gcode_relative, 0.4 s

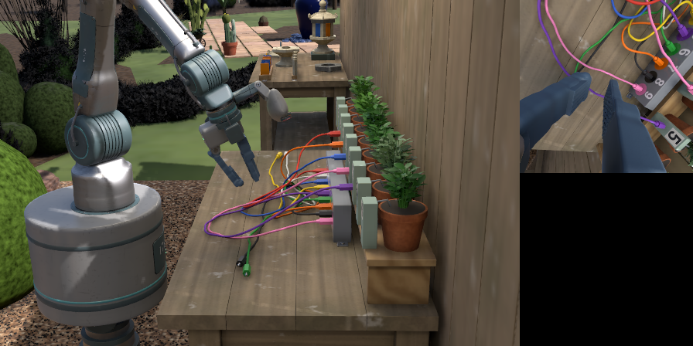R 409 -225 153, 35 10 -93, 90 24 36, 22. Base. Camera 425 -1588 610, 0 95 -31, 100 -1 -3

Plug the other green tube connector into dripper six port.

G91 G1 X-25.9 Y-87.3 Z-31.8 A0.5 B-2.1 C-19.2 S21.6
